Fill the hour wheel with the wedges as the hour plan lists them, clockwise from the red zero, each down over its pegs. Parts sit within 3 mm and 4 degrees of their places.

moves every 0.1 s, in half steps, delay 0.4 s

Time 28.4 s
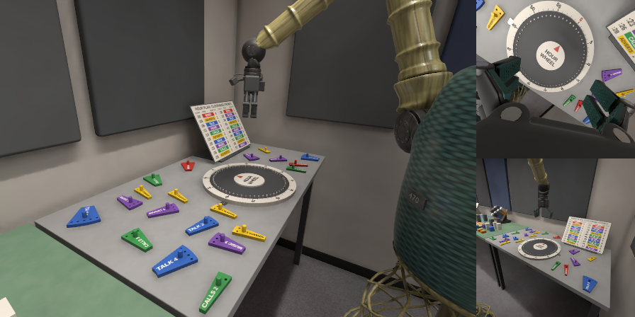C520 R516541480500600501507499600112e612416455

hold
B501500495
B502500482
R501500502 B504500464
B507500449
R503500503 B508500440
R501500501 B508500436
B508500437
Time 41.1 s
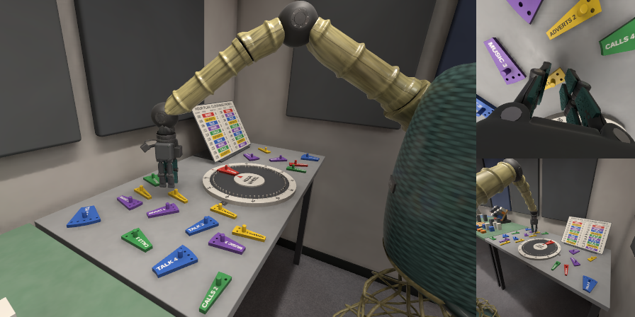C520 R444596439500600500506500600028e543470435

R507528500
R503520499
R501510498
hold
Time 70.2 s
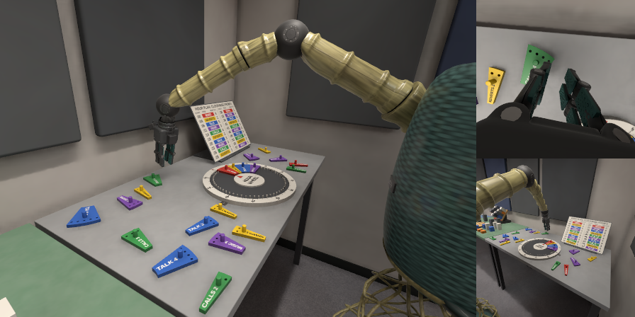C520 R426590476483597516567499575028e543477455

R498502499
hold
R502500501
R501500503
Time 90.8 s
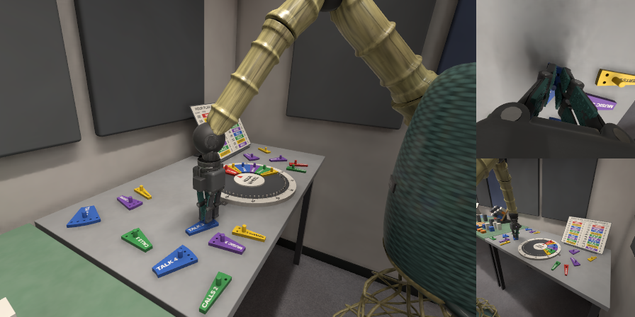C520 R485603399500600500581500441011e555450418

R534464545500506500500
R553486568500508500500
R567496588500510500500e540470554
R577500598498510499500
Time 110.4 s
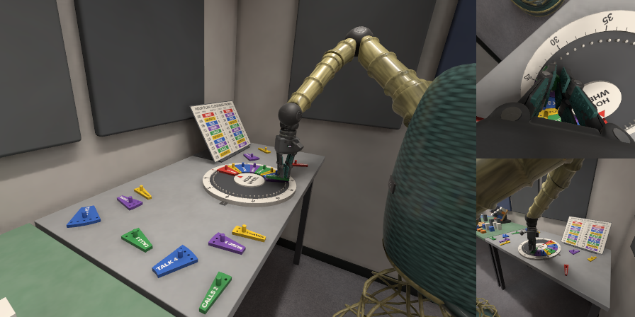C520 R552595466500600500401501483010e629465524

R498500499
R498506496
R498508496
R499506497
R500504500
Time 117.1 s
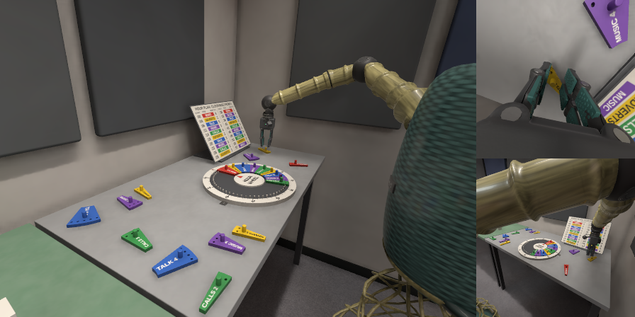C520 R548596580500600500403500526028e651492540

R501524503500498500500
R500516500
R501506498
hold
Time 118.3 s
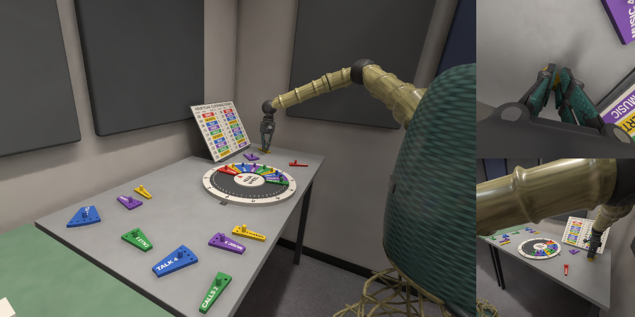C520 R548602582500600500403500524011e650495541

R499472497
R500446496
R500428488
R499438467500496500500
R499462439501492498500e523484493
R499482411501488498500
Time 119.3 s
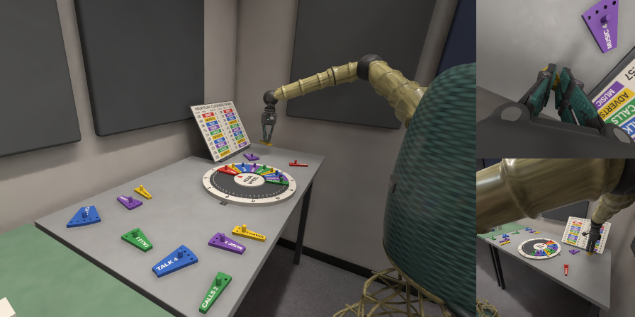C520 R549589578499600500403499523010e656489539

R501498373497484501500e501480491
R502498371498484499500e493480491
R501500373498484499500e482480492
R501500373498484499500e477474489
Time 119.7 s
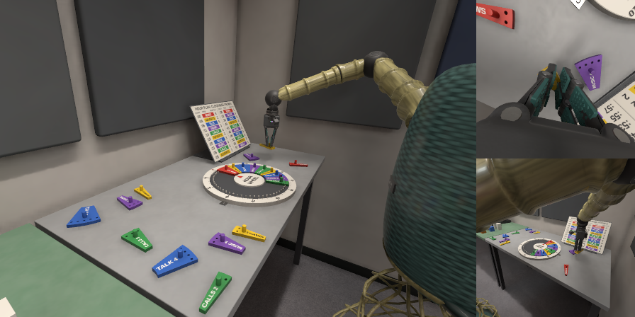C520 R549587550500600501401500510010e660485537

R501498373497484501500e469470486
R502498371497484501500e461468484
R503500372498484499500e452470483
R501502373498484499500
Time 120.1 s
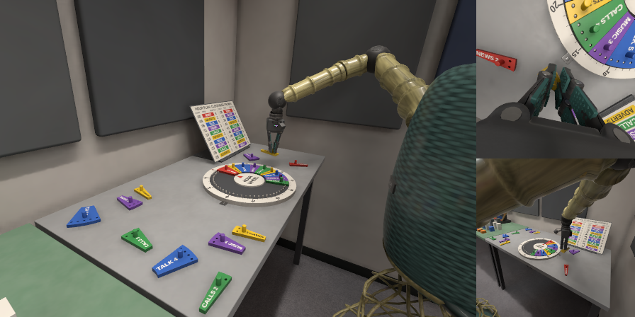C520 R549588523500600501400500498010e658480535

R501500373497482501500
R502498374497484501500e433466472
R503500381497486501500e429470470
R500506405498488499500e435478473
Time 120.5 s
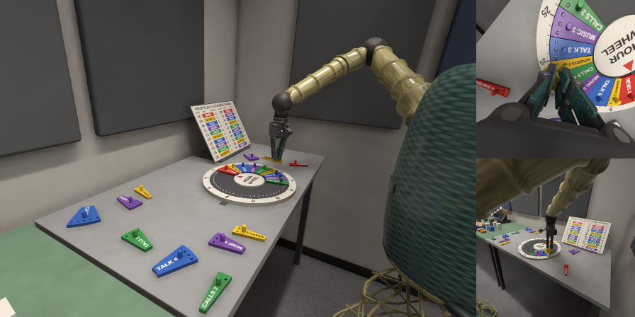C520 R550587495500600501401500486010e649473531

R499514430498490499500
R499528458497494501500
R499536481
R499530495
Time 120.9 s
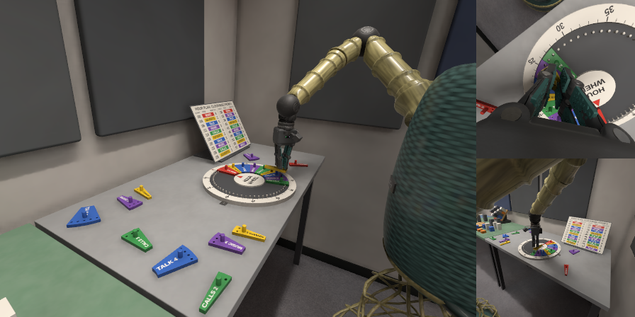C520 R551588469500600501403500474010e634464524

R498518499
hold
R500502500
hold
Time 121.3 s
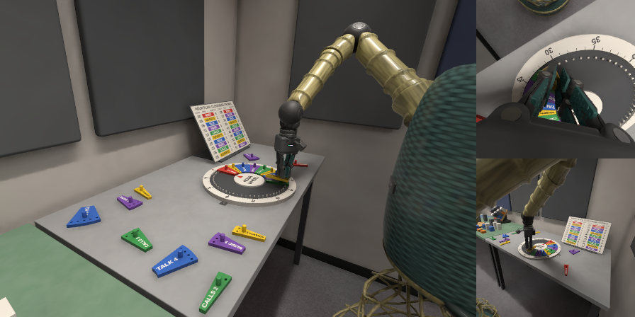C520 R551593458500600500405500470010e624463520

hold
hold
R501502498500498500500
R501506498
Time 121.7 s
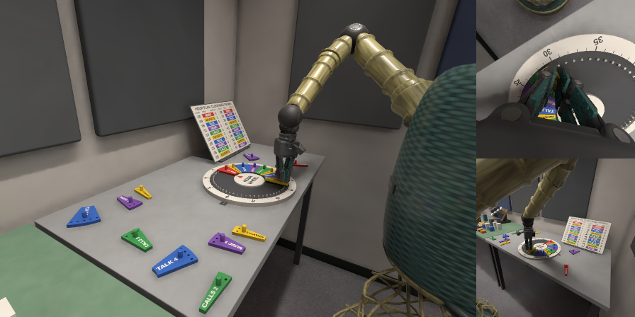C520 R551595458500600500405500470010e622464521

R501510498
R498510499
R500510500
R502508501
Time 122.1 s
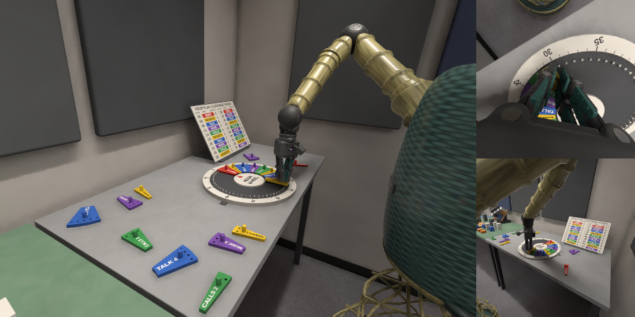C520 R551596458500600500405500469010e622464521

R502508501
R500508500
R500506500
R500506500
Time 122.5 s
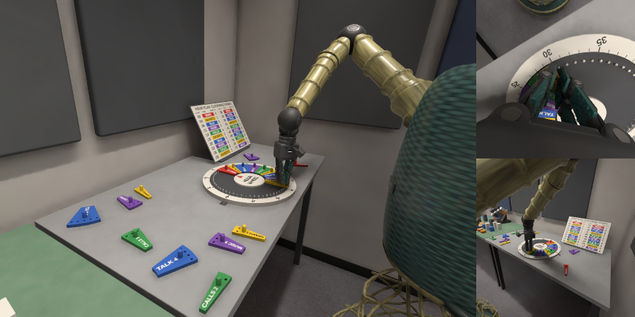C520 R551598458500600500405500469010e620465521

hold
hold
R500500500
hold
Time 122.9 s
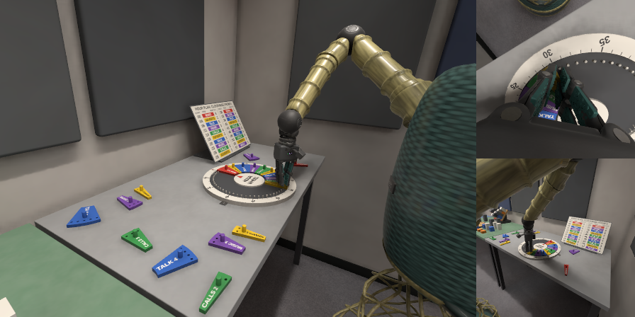C520 R551600459500600500405500469010e619465521

hold
hold
R500500500500500500510
R500500500500500500509
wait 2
R499496497
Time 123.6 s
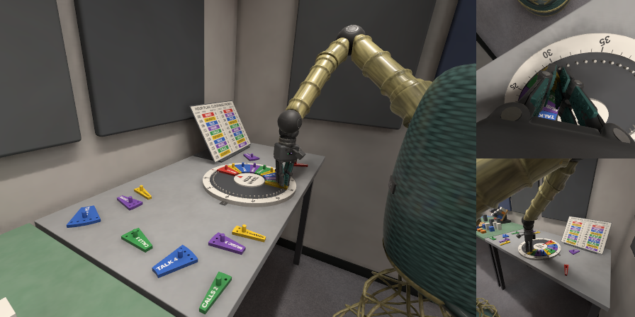C520 R551600459500600500405500469010e619465521

R501490498
R500478500500502500500
R501460503
R502452508500510500509
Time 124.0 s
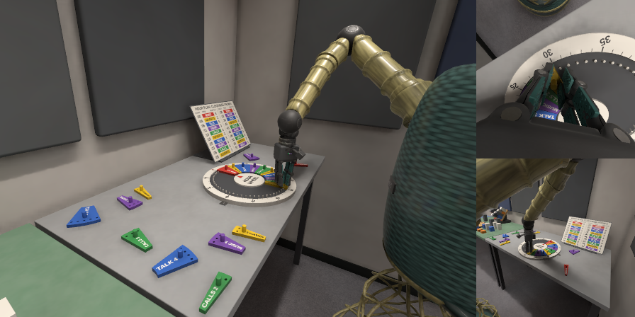C520 R551600459500600500405500469019e619465521

R508464521501524498500e545488503
R514480539501542498500e549496508
R519492558500560500500e558498511
R524498570500572500500e564498510
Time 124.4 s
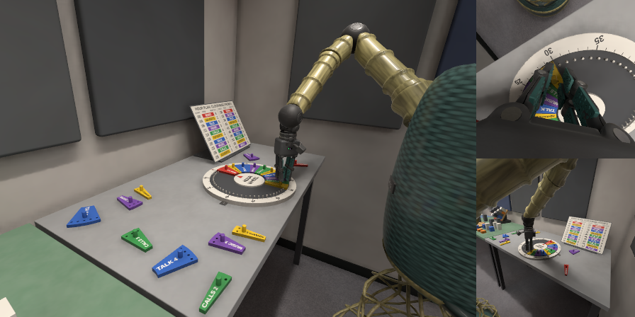C520 R551595459500600500405499470019e623463520

R528500575501578498500e563498507
R527500576501580498500e561496503
R527500576503580499500e557494501
R529500577503582499500e553492496
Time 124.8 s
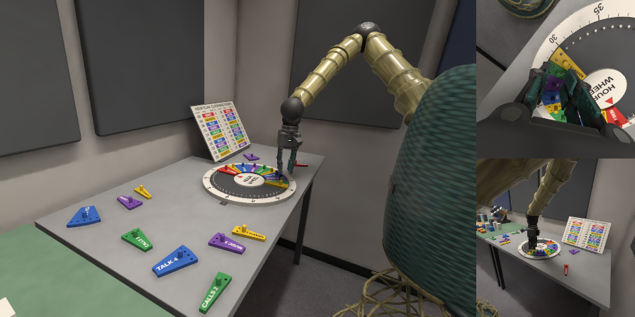C520 R555590469499600499400499507028e635461522

R529500577501582498500e548490493
R527500576501580498500e543488490
R527500576502580497500e535486488
R527498576502582497500e531484486
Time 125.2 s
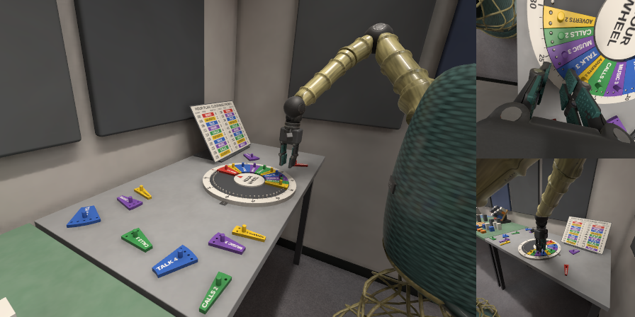C520 R560590484499600500418499557028e649462524

R526498578501580498500e525480485
R526500578503580499500e519478483
R528500579503580499500e513478482
R527502576501580498500e507478481
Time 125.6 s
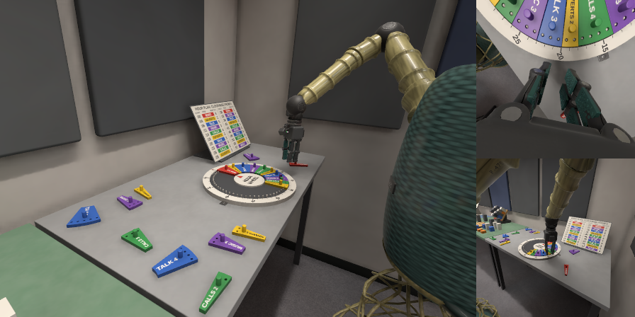C520 R567590503500600500473500596028e660460522

R527504576501580498500e498478483
R526510571501576498500e491482488
R520520561503564499500e482488494
R518524545503548499500
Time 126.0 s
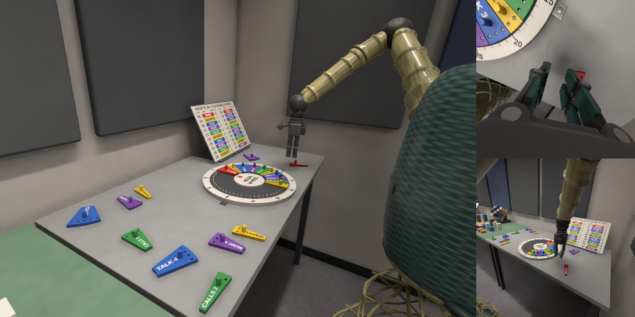C520 R572590518500600500526500596028e665457519

R510518527501528498500
R505508512500512500500
R501502503
hold
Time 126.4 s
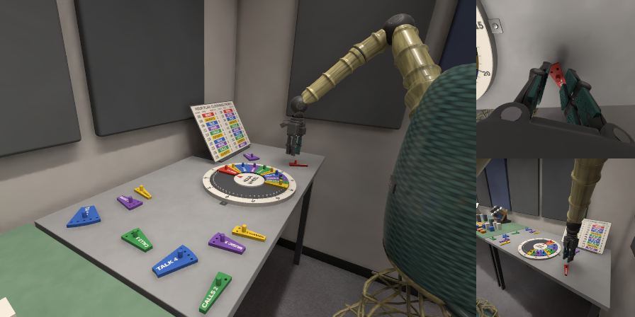C520 R578593535500600500577500564028e664454517

R499500497
hold
R502502497
R503508490
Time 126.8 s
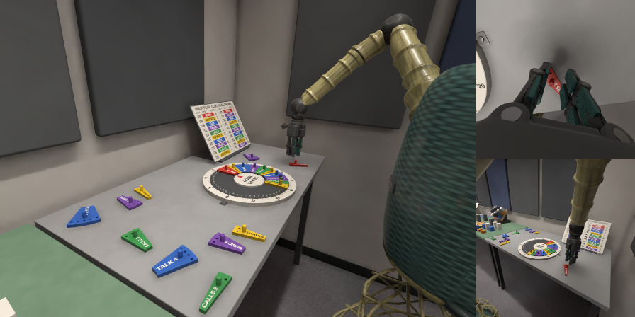C520 R579595538500600500582500557028e663454518

R505516487
R505526487501498498500
R504530489e484508507
R503526495
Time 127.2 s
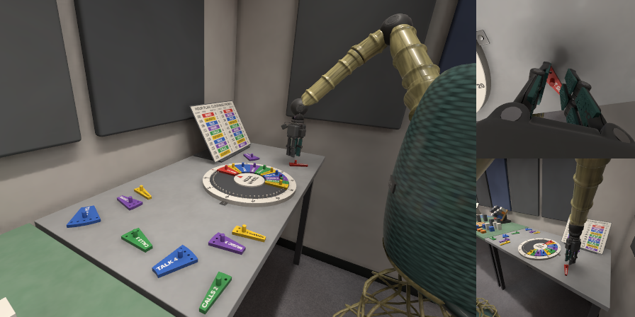C520 R579596537500600500582500557028e662454517

R501518498
hold
R499500497
R501498498500500500472
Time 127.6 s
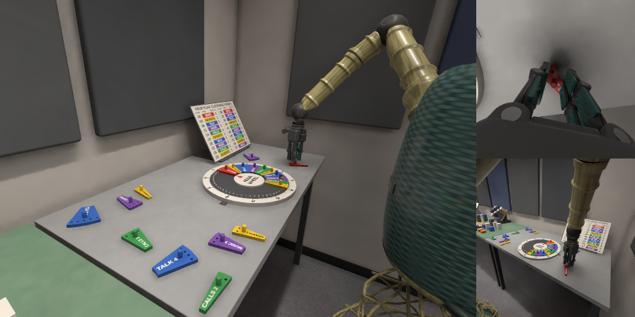C520 R580601535501600500582499558028e659454518

hold
hold
hold
hold
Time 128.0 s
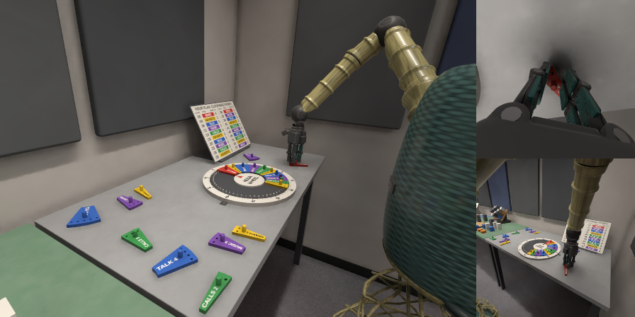C520 R580603535501600500582499558028e657455519

hold
R499488497
R499472497
R499446497500498500500e532480482
R497430494500494500500e526464467
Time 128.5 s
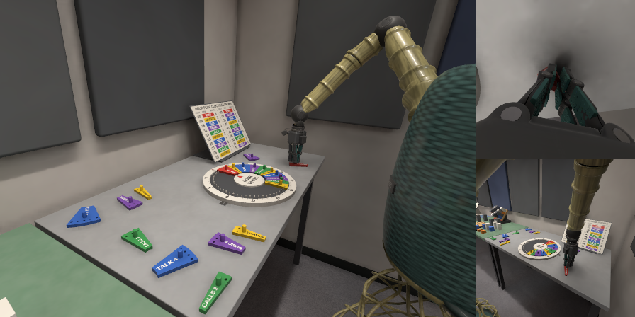C520 R580603535500600500582499558010e658455519

R492440479500482500500e503458463
R483462462500466500500
R476484442500448500500
R471496427500434500500e497510510
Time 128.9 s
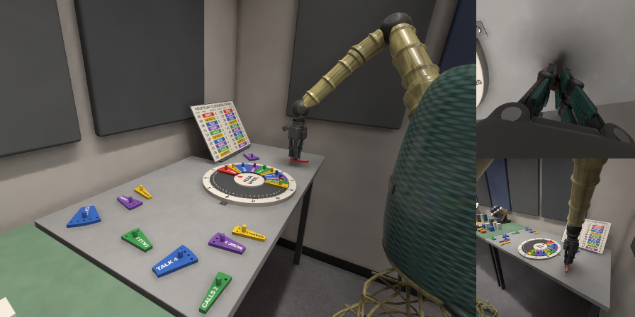C520 R580595535500600500581500559010e661453517

R466500420500428500500e493516517
R465498417500426500500e489518519
R466500415499424502500e484520519
R466500415497424501500e480520518
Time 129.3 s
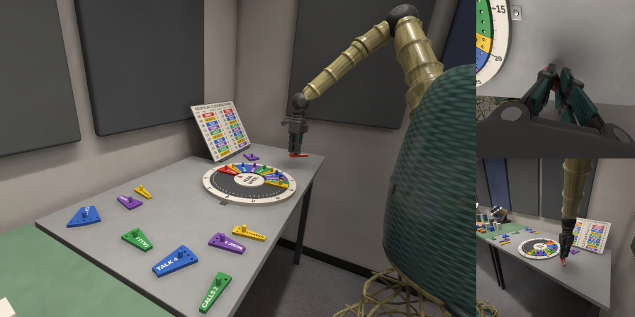C520 R576588525500600501559499581010e662447511

R466500415497424501500e474522520
R466498415499424502500e477532528
R466498415499424502500e467530525
R467500418499424502500e455520513
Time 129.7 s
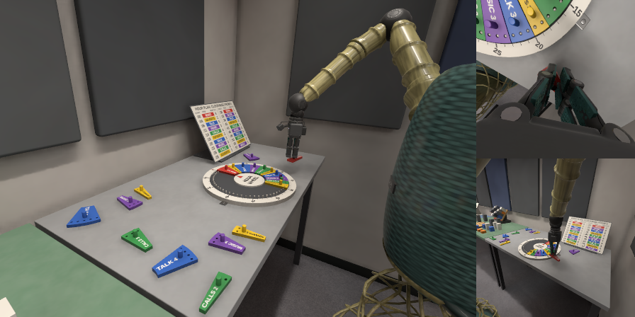C520 R569588507500600501506499600010e658450515

R465500417497426501500e446512505
R466500415498426499500e438510503
R466500415500424500500e434508498
R465500417499424502500e433506495
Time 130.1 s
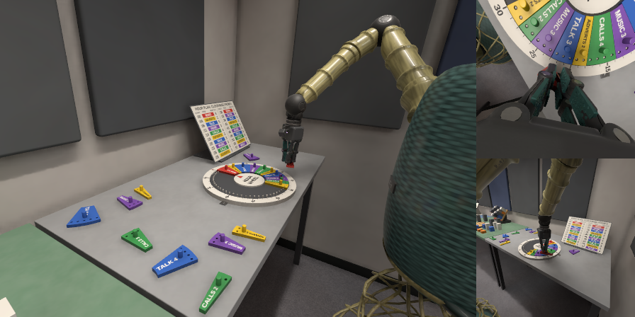C520 R562588490500600501456499590010e651455519

R467500418497426501500e429500486
R468500421497430501500e429490475
R473506435497442501500
R481512454497458501500
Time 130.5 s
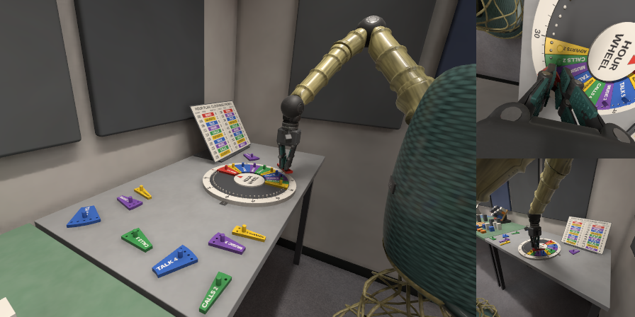C520 R555588472500600502414499551010e637456519

R489524475499478502500
R494534490499492502500
R499530497500498500500
R500518500
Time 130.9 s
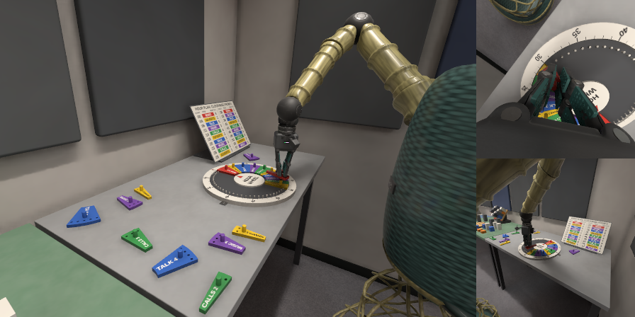C520 R548589454500600501400500498010e621455514

R500506500500500500500
R501502498
hold
hold
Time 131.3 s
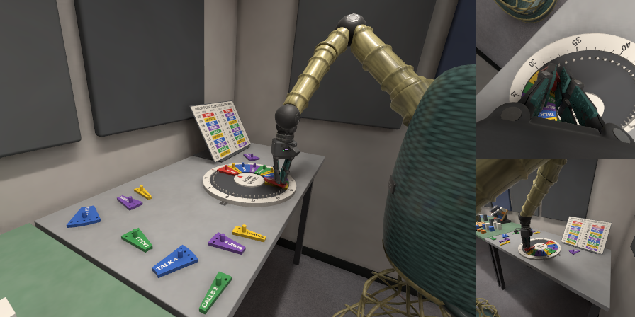C520 R547595452499600500400499491010e614457513

hold
R498502499
R499508497
R499510497
R500510500
R502508501
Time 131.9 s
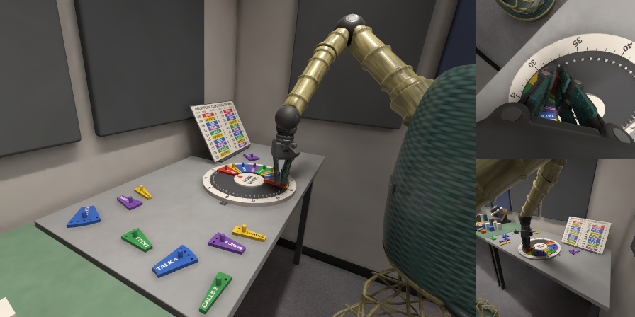C520 R547596452499600500400499491010e613457512

R502508501
R500508500
R500508500
R500508500500502500500
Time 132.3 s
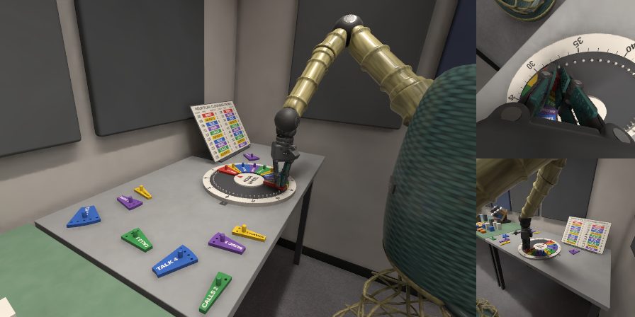C520 R547598452499600500400499491010e611458512

R500506500
hold
hold
R501500498500500500510
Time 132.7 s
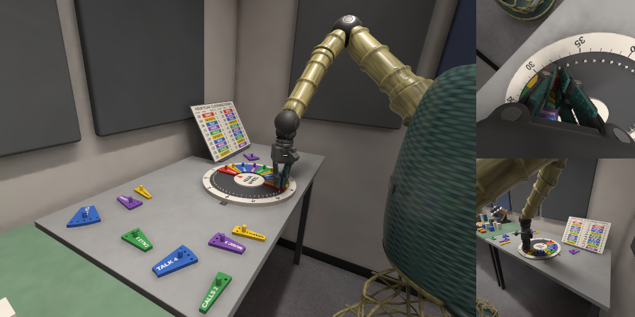C520 R547600452499600500400499491010e610459512

R500500500500500500508
R500500500
hold
hold
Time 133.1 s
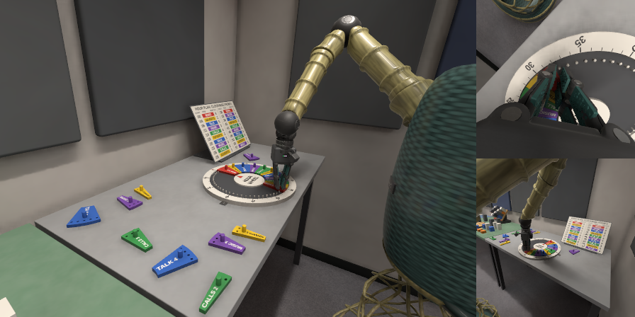C520 R547600452499600500400499491010e609459512

R501492498
R500480500
R499462502
R498450508500500500509
R493458528e547498518
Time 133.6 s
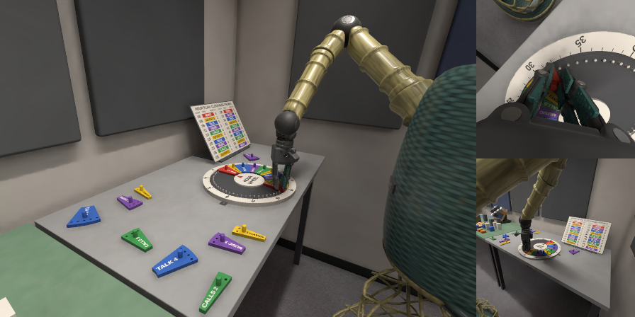C520 R547600452499600500400499492019e609459512

R487474553e547514530
R483490580e549526536
R477498602500502500500e549532538
R475500610e547536539
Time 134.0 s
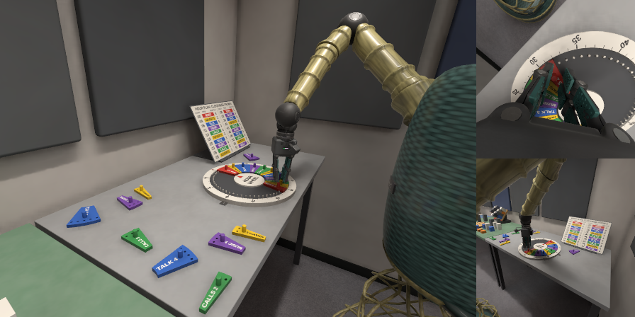C520 R547592454499600500400499491027e615456512

R474500615501504498500e541536533
R473502617e534534529
R472500618502502501500e529532526
R472500618502502501500e524530523
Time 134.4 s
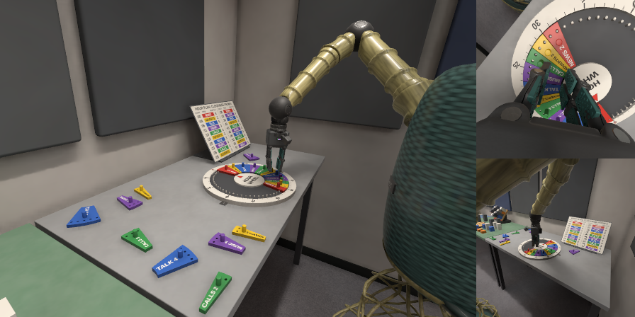C520 R542590473499600500400499492028e627461520

R473500617e517528519
R473502617503502499500e510528518
R473502617503504499500e502530517
R473504617e495530516
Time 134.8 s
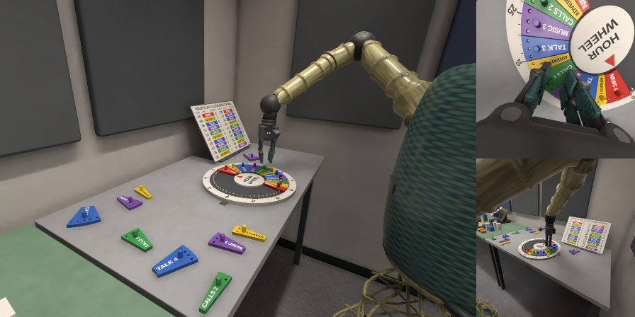C520 R537590498500600499400500494028e635469527

R473508614502502501500e488528512
R477518598502502501500e482528510
R482526578e481528509
R488522548
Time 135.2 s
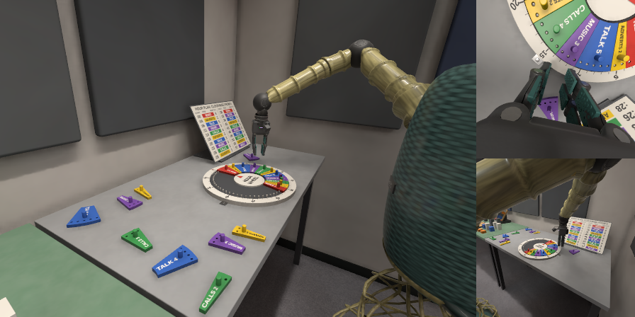C520 R531590524500600499400500496028e637476532

R493512524
R496502507
hold
R499500497
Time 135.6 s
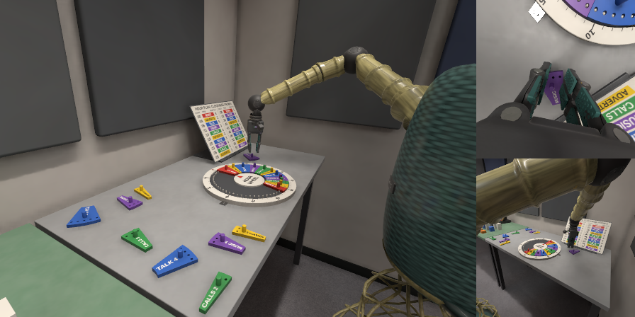C520 R527594544500600499400500497028e634483534

hold
R500500500
R501504505
R500512512
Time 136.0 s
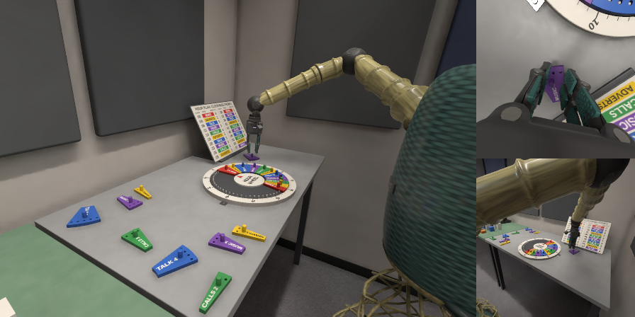C520 R526595546500600500400500497028e633484535

R502524513
R501530510
R501528505
R500518500502500501500
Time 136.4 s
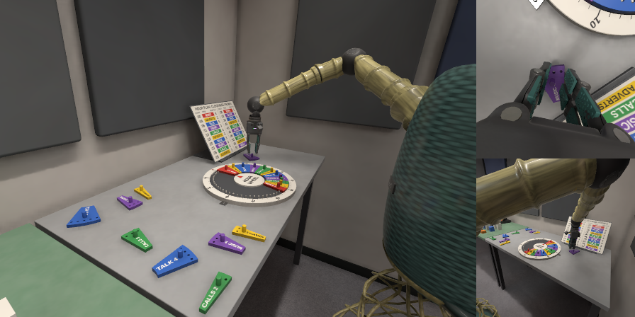C520 R526596547500600500400500497028e633485535

R501510498
hold
hold
R500498500500500500472
